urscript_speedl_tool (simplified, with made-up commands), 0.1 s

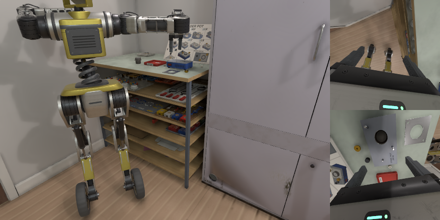R 66 184 1398, -5 100 3, -52 0 -85, 110. L -542 153 1424, 0 100 0, 94 0 35, 110. Base. Camera 1156, -1 41 91, 100 3 0

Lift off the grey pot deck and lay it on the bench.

right: speedl(in_tool([0.081, -0.004, 0.018, 0.01, 0.16, 0.19]), a=5)
right: rq_move(0)
left: speedl(in_tool([0.000, 0.000, 0.000, 0.00, 0.00, 0.00]), a=5)
left: rq_move(0)
set_base([0.000, 0.000, 0.00])
